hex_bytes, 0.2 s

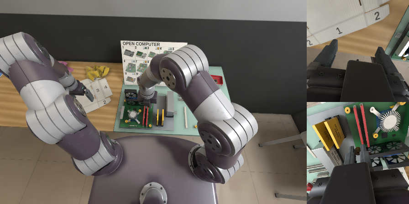R -27 673 348, 1 100 -1, -99 2 10, 15. L -401 653 383, 0 100 1, 100 0 -5, 94. Base. Camera 805, 0 88 48, 100 0 0

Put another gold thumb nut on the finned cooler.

7CFA5B8547FE7FE473FF8800800800800800800000800800800
